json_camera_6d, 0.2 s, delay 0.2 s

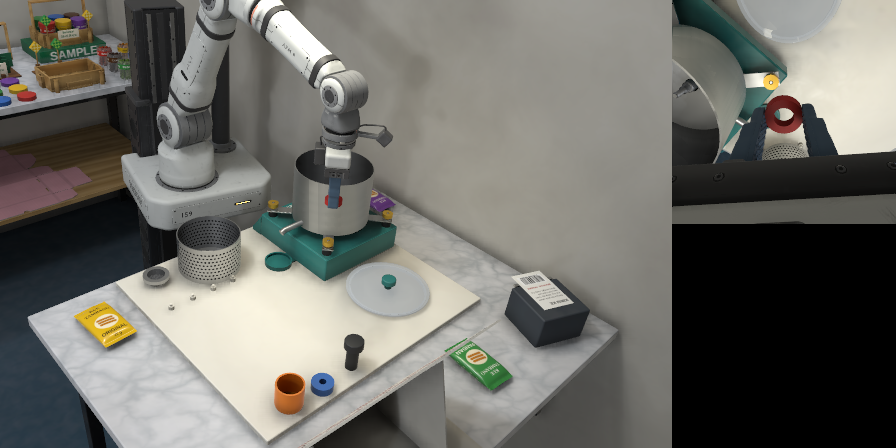R -5 -55 1266, -9 83 54, -1 54 -84, 34. Base. Camera 872, 9 -83 -55
{"arm": {"position": [-0.005, -0.055, 1.266], "rotation": [0.996, 0.084, 0.039, -0.013, 0.544, -0.839], "gripper": 0.034}, "base": [0.000, 0.000, 0.000]}

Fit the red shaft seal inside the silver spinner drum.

{"arm": {"position": [-0.001, -0.126, 1.337], "rotation": [0.996, 0.085, 0.039, -0.014, 0.549, -0.836], "gripper": 0.028}, "base": [0.000, 0.000, 0.000]}
